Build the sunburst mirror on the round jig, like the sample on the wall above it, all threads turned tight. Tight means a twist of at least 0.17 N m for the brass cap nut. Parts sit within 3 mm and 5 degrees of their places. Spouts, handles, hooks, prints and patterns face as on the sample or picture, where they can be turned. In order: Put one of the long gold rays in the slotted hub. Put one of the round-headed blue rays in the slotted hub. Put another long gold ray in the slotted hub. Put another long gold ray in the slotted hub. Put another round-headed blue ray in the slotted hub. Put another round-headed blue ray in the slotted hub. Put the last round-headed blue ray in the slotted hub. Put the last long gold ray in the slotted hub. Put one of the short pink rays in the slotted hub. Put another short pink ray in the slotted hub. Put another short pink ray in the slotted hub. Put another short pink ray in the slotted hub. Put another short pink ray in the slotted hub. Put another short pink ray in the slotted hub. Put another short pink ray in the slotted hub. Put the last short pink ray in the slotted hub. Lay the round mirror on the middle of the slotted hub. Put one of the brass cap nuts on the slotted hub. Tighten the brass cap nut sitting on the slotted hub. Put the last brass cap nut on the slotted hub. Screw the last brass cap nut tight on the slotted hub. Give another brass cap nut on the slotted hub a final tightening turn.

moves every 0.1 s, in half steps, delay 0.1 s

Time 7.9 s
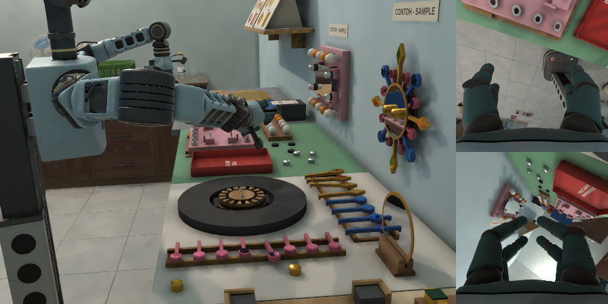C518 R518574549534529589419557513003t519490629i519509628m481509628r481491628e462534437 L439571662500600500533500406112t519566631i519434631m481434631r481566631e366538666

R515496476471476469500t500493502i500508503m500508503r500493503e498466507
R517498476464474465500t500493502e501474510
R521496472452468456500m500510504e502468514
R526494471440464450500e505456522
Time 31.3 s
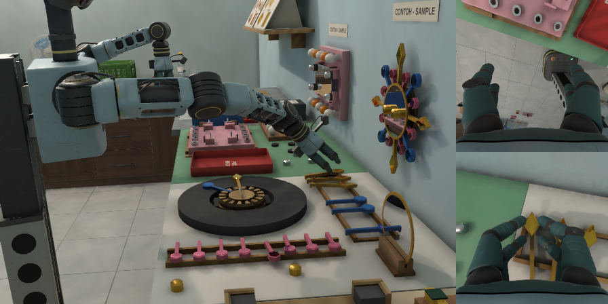C518 R572617571566573518527500404013t519486631i519515631m481515631r481485631e483552510 L439571662500600500533500406112t519566631i519434631m481434631r481566631e366538666

Rt500506500i500495500m500495500r500505500
Rt500506500i500495500m500495500r500505500
Rt500506500i500495500m500495500
Ri500495500m500500499r500499500
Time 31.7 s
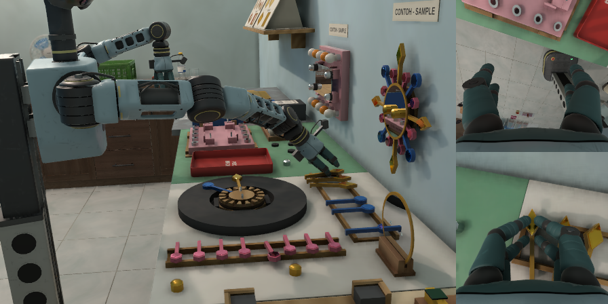C518 R571619571566573518527500404000t519493631i519509631m481511631r481489631e482552511 L439571662500600500533500406112t519566631i519434631m481434631r481566631e366538666

R497486497t500502499i500497499m500496499r500504499
R496474495t500505497i500492496m500491496r500509496
R487458485500502500500t500503498i500496497m500494498r500506498e512470467
R474448472500504500500
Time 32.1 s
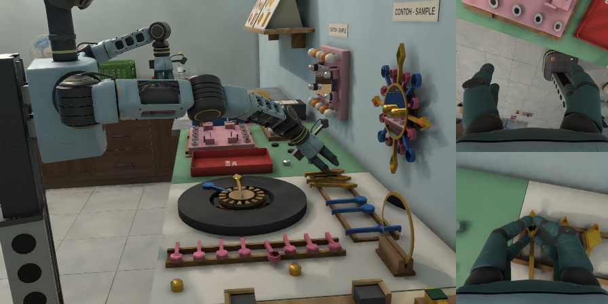C518 R571616570566573518527500404000t519495631i519507631m481510631r481490631e483550509 L439571662500600500533500406112t519566631i519434631m481434631r481566631e366538666

R458440453500506500500i500496498
R444442436500508500500
R428458418501512502500e507440391
R415476405501514502500e501458384
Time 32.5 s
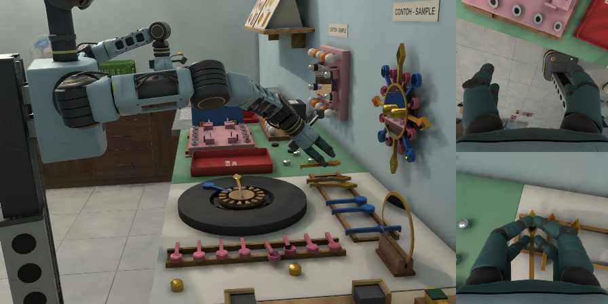C518 R565608563567573516524500403000t519495631i519508631m481510631r481490631e486538494 L439571662500600500533500406112t519566631i519434631m481434631r481566631e366539666

R409490399501514502500e493466387
R408498397500514500500e487474393
R406506396501516502500e482494392
R408514397501516502500e480512397
